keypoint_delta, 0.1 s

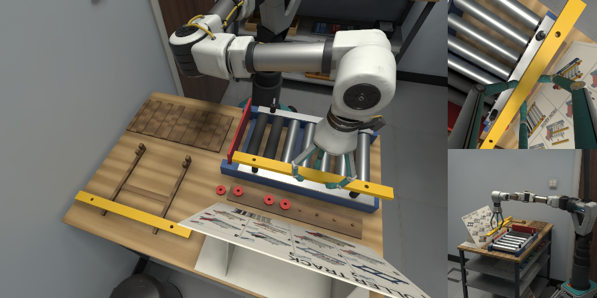R 193 539 284, 0 100 0, -32 0 -95, 48, tips 0 -15 202, 33 20 200, -31 21 199. Base. Camera 683, -6 82 57, 100 7 0

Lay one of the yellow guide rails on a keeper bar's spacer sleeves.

R504504509498499490506501519t500518494i493488498m506488498 B500500500
